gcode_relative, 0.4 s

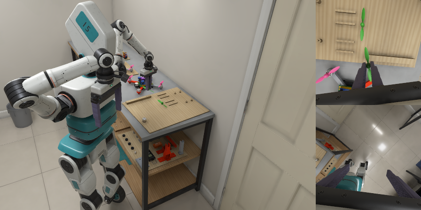R 318 -194 403, 0 0 -100, 0 -100 0, 128. L 68 601 85, 0 0 -100, -29 -96 0, 15. Base. Camera 881 -875 1020, -37 75 -54, 89 46 3

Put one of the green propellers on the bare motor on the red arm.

T2 G91 G1 X-65.4 Y3.7 Z3.7 A-0.3 B0.0 C15.9 S0.0
